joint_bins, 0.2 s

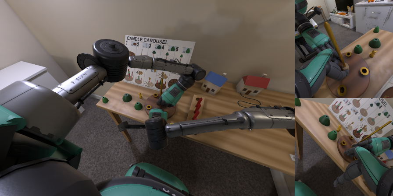R joints 91 9 -108 121 35 -86 104, 331 106 30, 3 0 -100, 96 29 3, 96, tips 15 -12 123, 21 106 124, 4 106 125, -13 107 122, -28 104 102. L joints 97 9 -110 69 105 -113 -132, 461 114 49, 13 39 -91, 95 -32 0, 11, tips 15 -29 124, 15 -65 126, 7 -45 62, -10 -43 56, -22 -41 51. Torso joints 228. Base. Head 23 42. Camera 137 32 474, 58 29 -76, 38 -92 -6

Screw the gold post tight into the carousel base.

128 128 128 128 128 128 128 255 128 128 128 128 128 128 128 128 128 128 128 128 128 128 128 124 128 133 114 137 127 142 32 128 133 129 127 122 129 128 128 128 128 128 128 128 128 128 128 128 128 128 128 128
